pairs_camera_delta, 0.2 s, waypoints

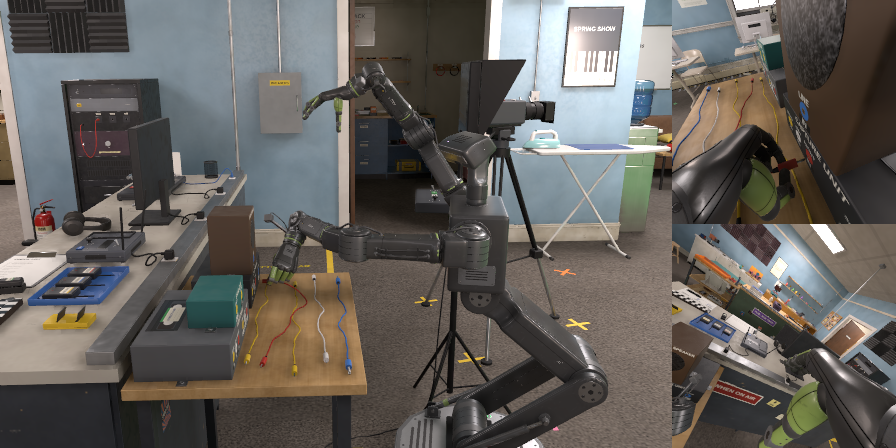R -45 -329 1863, -33 89 31, -93 -37 8, 96, tips 15 -12 123, 21 106 124, 4 106 125, -13 107 122, -28 104 102. L -209 187 1781, -45 87 22, -3 -26 96, 0, tips 18 -36 106, 18 -58 108, 7 -45 62, -10 -43 55, -22 -42 51. Base. Camera 1516, -1 -96 -26

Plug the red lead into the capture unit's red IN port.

R: position x=+0 y=+0 z=+0 thumb thumb_x=+0 thumb_y=+0 thumb_z=+0 | L: position x=-6 y=+1 z=-2 rotation rx=-0.2 ry=-0.2 rz=-1.2 thumb thumb_x=+1 thumb_y=-12 thumb_z=-7 index index_x=+3 index_y=+13 index_z=-8 middle middle_x=+0 middle_y=+0 middle_z=+0 ring ring_x=+0 ring_y=+0 ring_z=+0 little little_x=+0 little_y=+0 little_z=+0 | base forward=+0 left=+0 turn_left=+0.0
